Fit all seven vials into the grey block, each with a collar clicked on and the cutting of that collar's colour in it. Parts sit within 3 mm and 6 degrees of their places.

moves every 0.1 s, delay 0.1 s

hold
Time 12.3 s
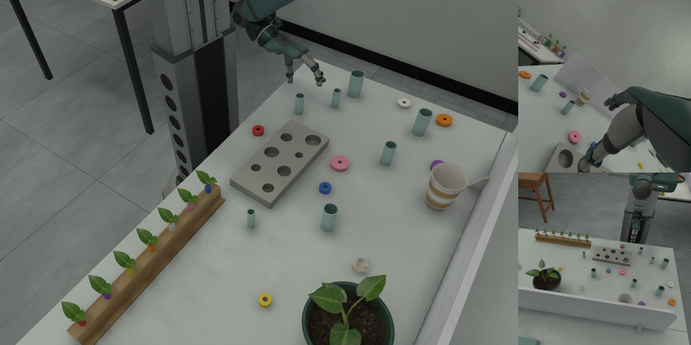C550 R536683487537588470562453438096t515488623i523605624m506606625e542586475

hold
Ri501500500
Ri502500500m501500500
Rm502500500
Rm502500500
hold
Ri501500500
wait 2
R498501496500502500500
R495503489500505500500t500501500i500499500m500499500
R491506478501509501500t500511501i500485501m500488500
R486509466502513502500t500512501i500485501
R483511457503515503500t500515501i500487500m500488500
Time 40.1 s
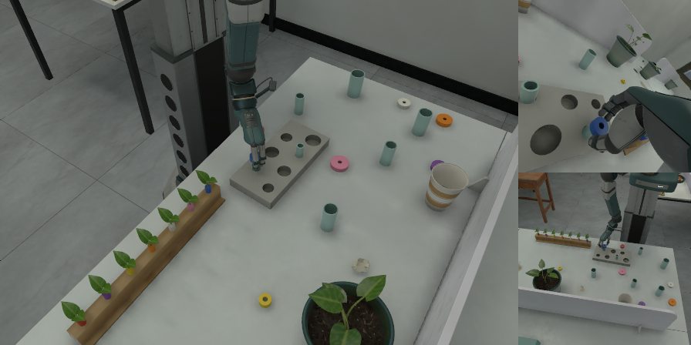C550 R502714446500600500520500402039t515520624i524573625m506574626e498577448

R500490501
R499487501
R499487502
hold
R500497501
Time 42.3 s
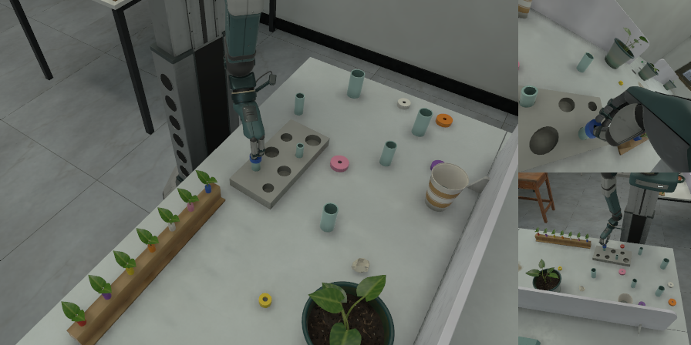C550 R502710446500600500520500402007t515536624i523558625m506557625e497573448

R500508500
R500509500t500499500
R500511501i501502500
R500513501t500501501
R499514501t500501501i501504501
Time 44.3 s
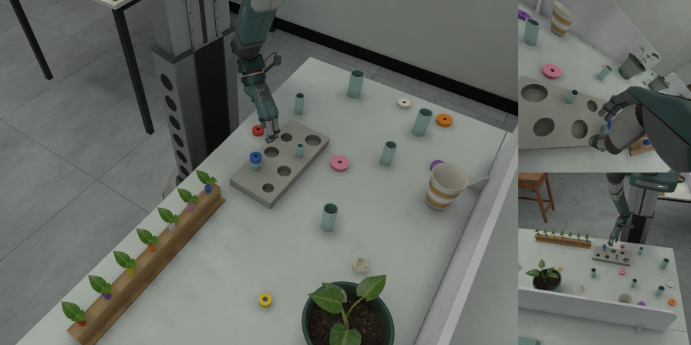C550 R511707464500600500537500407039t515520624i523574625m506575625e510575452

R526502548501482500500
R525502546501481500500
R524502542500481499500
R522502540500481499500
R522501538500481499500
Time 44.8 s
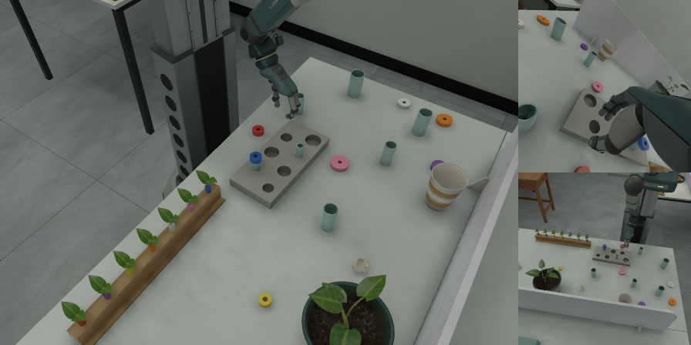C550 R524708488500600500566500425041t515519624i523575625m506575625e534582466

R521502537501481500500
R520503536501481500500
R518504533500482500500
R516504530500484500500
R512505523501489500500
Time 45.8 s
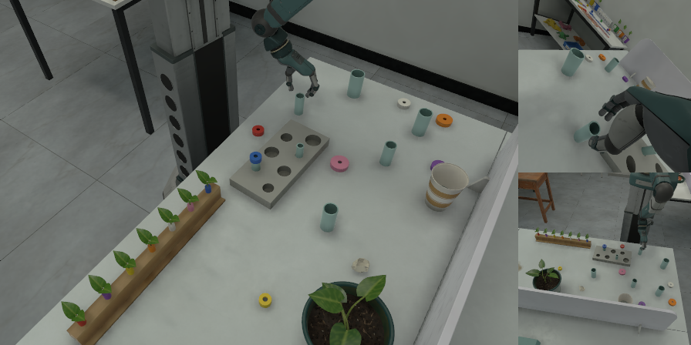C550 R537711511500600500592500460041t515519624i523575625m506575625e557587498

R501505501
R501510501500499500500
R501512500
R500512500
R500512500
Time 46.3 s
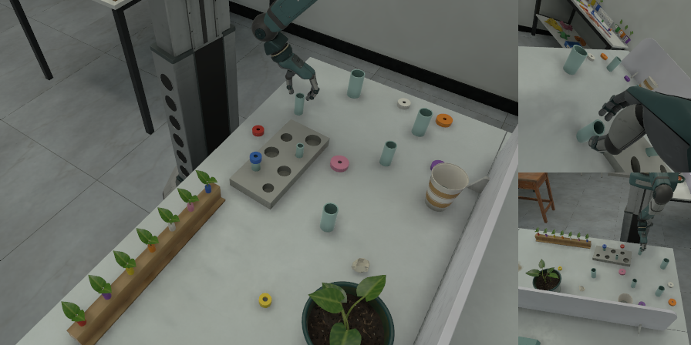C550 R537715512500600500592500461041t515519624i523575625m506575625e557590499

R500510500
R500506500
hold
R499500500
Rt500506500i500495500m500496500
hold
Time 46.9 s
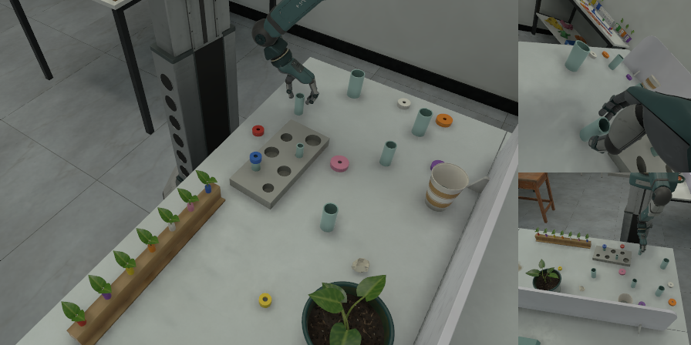C550 R537718512500600500592500461041t515519624i523575625m506575625e556593500

Ri500495500m500496500
Rt500504500i500495500m500496500
Rt500504500i500495500m500496500
Ri500495500m500496500
Rt500504500i500495500m500496500
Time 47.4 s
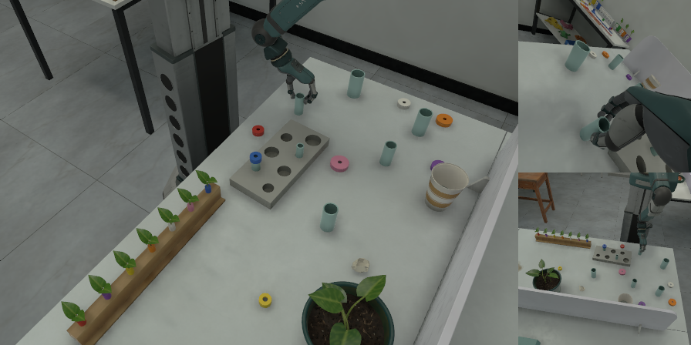C550 R537718512500600500592500461027t515526624i523567626m506569625e556593500

Rt500499500i500499500m500496501
Rt500501499i500498499m500501500
Rt501505499i500497499m500499499
Rt501510498i500495499m500498499
Rt501510498m500497499
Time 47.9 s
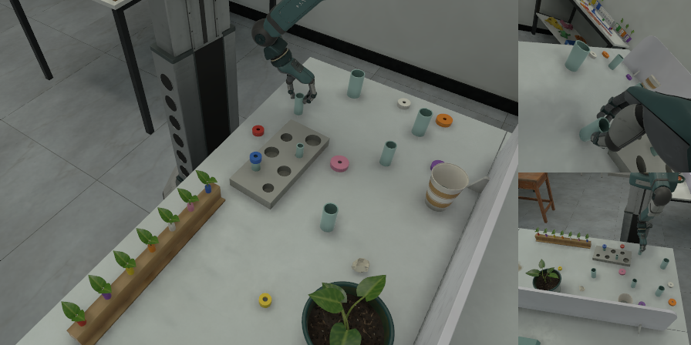C550 R537718512500600500592500461024t515526624i524565625m506567625e556593500

R500498500i499495499m500496499
R500491499t501509498i499494498
R499481497500502500500
R496473487500507500500
R492470475500512499500t501510498
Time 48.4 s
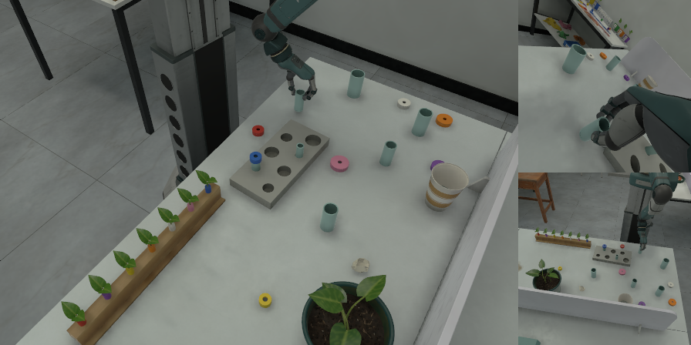C550 R537713511500600500591500459023t515528624i524564625m506566625e556590499

R489477466499516499500
R486486462499518499500m500496499
R485493459499519499500i499494499
R485497457498519498500
R484500454497519498500
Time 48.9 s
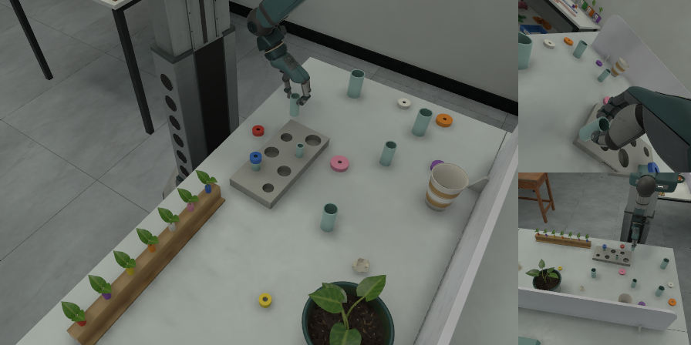C550 R531704492502600499574497433023t515528624i524565626m506566625e545580477

R483501452497519498500
R482502449497518498500
R481502447497517498500
R480501446497516499500
R480501446497514499500
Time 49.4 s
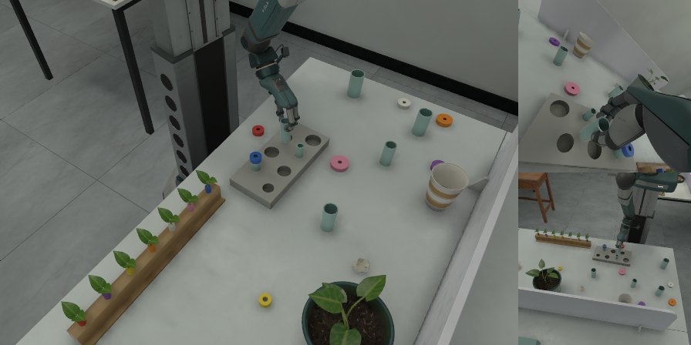C550 R522705466505600493548491413023t515528624i524564626m506566625e524577459

R480501447496513499500
R480502448497512499500
R482503450498510500500
R484504455498508500500
R488506468499506500500
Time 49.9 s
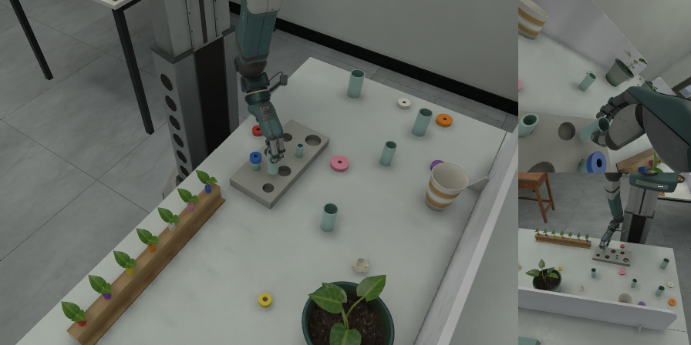C550 R513706438504599487528487405023t515528624i524564626m506566625e506572450

R492506480
R495504490
R498501497
R499500500500500500500
hold
hold
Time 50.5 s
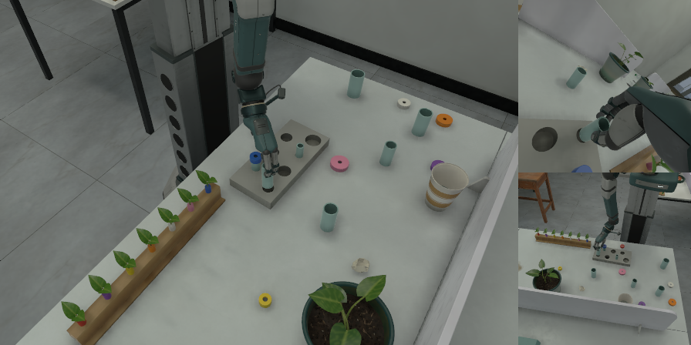C550 R510708430503599487524486404023t515528624i524564626m506566625e501573449

R501502499
R502505499
R501506499
R500505499
R500504501
R500503502502500500500
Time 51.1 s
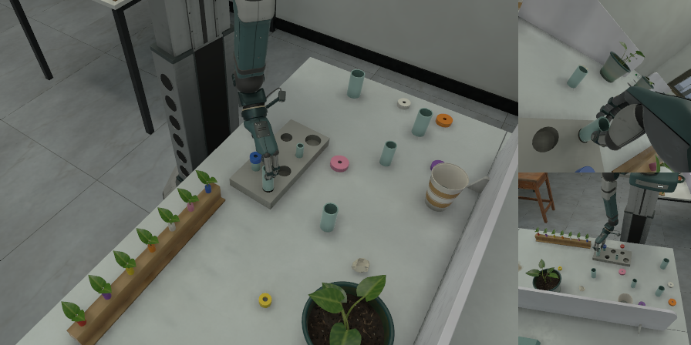C550 R510710430503599487524486404023t515528624i524564626m506566625e501575449

R500502499505500501500
R501503495508500502500
R502506494508500502500
R502509494507500502500
R501510496
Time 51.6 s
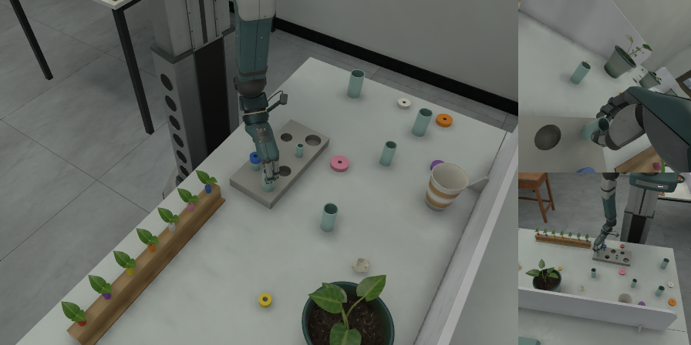C550 R510713429501600496524496403023t515528624i524564626m506566625e501573449

R500509498502500501500
R500506499
hold
hold
Rt501508498i499495498
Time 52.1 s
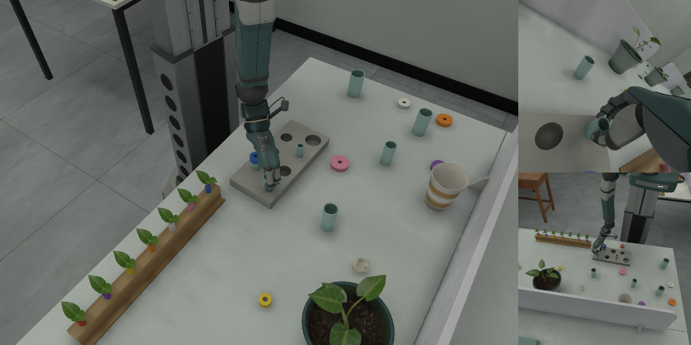C550 R511716428500600500524500403022t515528624i524564626m506566625e501576449

Rt500503500i500498500m500499500
Rt500499500i500501500m500501500
Rt500497500i500504500m500504500
Rt500495500i500506500m500506500
Rt500494500i499508500m500506500
Rt500497500i499505500m500503500
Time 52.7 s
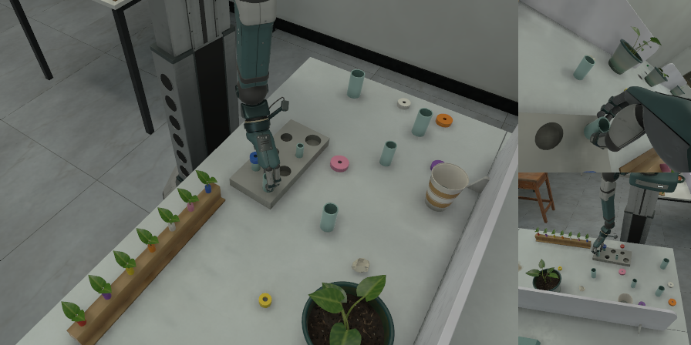C550 R511716428500600500524500403031t515524625i524569626m506571625e501576449

hold
R500498500i500500499m500499500
R500491500i500499500
R501485500500500500500
R506484502500498500500
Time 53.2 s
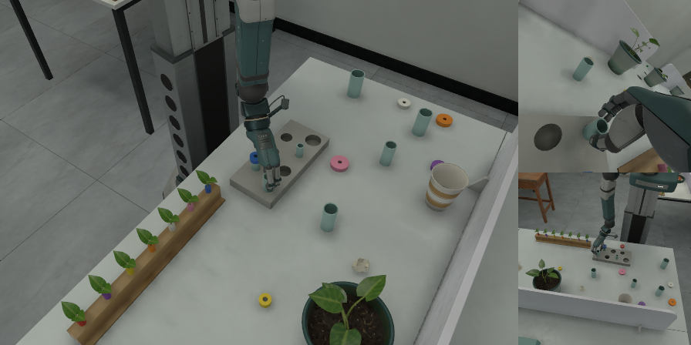C550 R511714428500600500524500403036t515521624i524572625m506572625e501574449

R514486505500496500500t500495500i500505500m500505500
R529489510500492500500
R542493514500488500500
R551496517500486500500
R555498519500485500500
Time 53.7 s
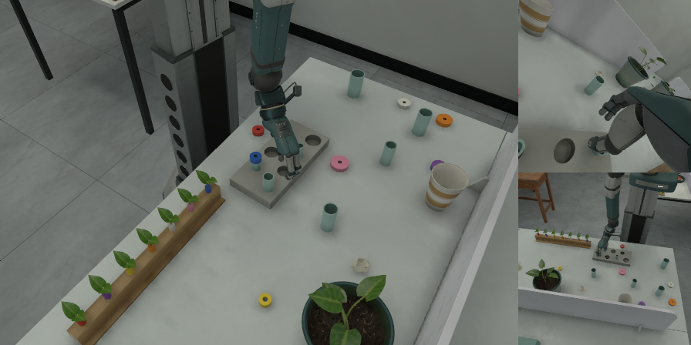C550 R524708432500600500538500407045t515517624i524577626m506577625e510568451

R556499519500485500500
R557499519500486499500
R558500520501486499500
R558500520500486500500
R557500520500486500500
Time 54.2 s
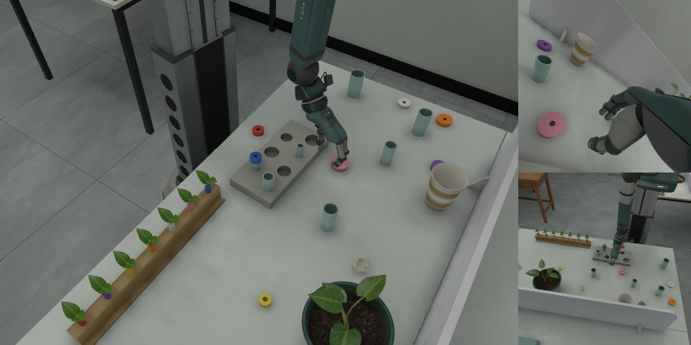C550 R554708442500600500561500421045t515517624i524577626m506577625e531567462

R557499520500487500500
R557499520500488499500
R556500520500489499500
R552502519501490500500
R548503517500491500500
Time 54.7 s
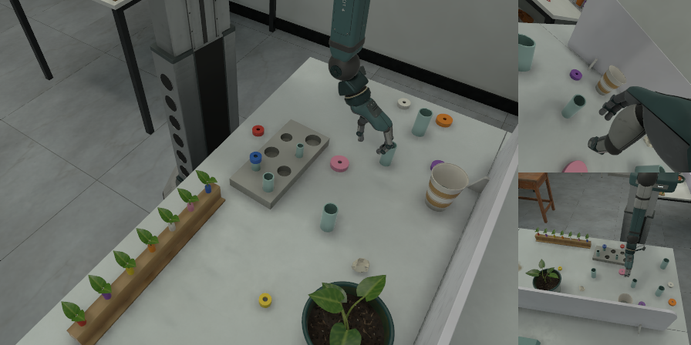C550 R583708452500600500577500437045t515517624i524577626m506577625e545568476

R536504513500494499500
R522506509500496499500
R510504505
hold
hold
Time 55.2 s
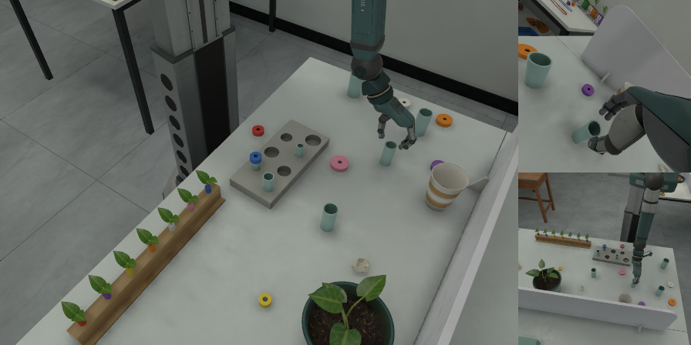C550 R596710457500600500582500443045t515517624i524577626m506577625e551572483

R500500500
R500501500
R500505500
R500509501
R500512501
R501512500
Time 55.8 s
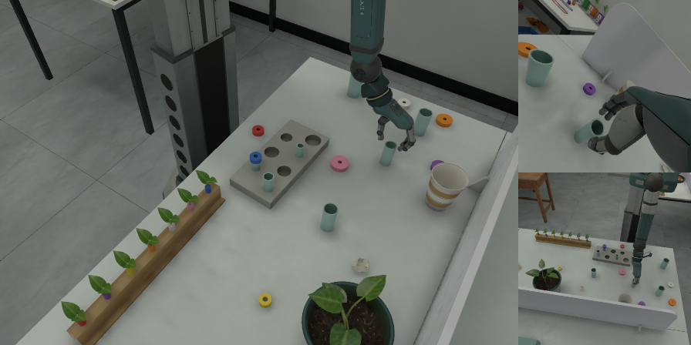C550 R596713457500600500582500443045t515517624i524577626m506577625e551575483

R500512500
R500509499
R499506500
hold
hold
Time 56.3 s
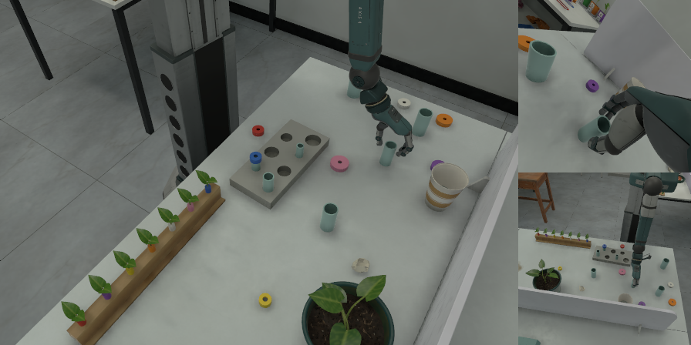C550 R596717457500600500582500443045t515517624i524577626m506577625e550580484

Rt501507500i500495500m500495500
hold
Ri500494500m500495500
Rt500505500i500494500m500495500
Rt500504500i500494500m500495500
Rt500504500i500494500m500495500
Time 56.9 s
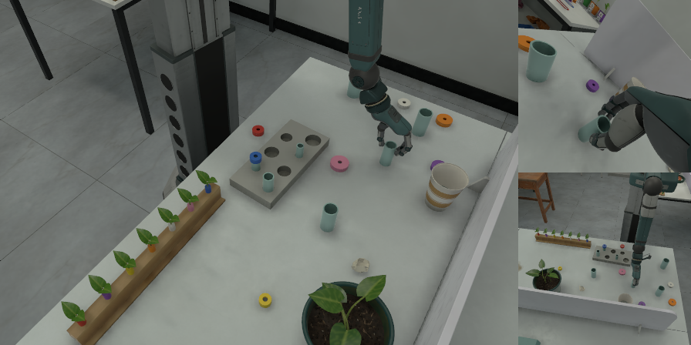C550 R596717457500600500582500443032t515524625i524571626m506571625e550580484

Rt500501500i500498500m500499500
Rt500506499i500498499m500498499
R500500500t501510497i499496498m500497498
Rt501512497i499495498m500496498
R500499500
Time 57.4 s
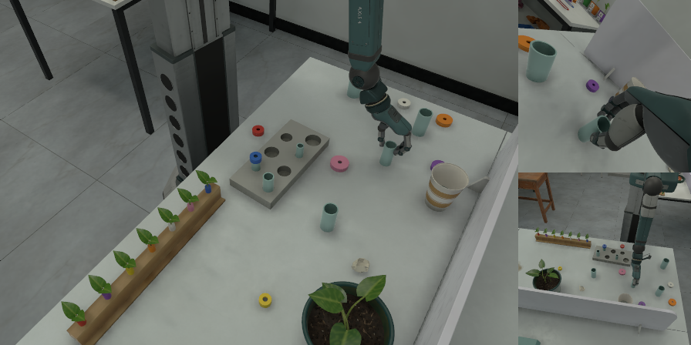C550 R596717457500600500582500443028t516526624i524568625m506569625e550580484

R499492500i499494499m500495499
R497484501
R486479504500501500500
R472478508500502500500
R460481511499503499500
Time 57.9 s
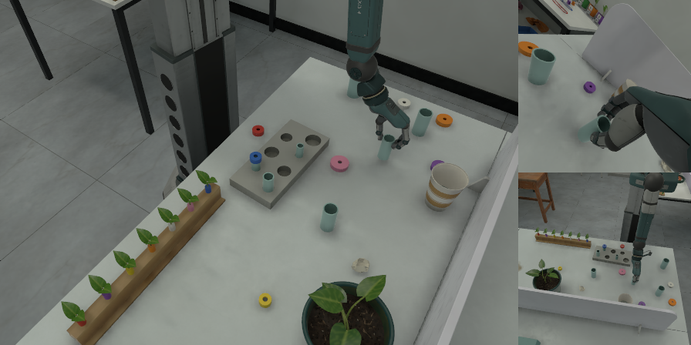C550 R592711458500600500582500443027t516526624i524568625m506568625e551574483

R453486513499504498500
R449491514499505498500
R447494515498505498500
R447496515498505498500
R447496515498506498500
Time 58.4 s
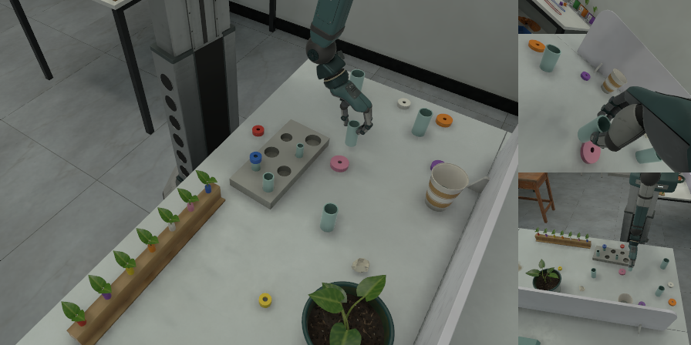C550 R567704465504600497577495436027t516526624i524568625m506568625e547565478

R447496515498507497500
R447497515497508497500
R447498514498508498500
R448499514498509499500
R452503513499510499500
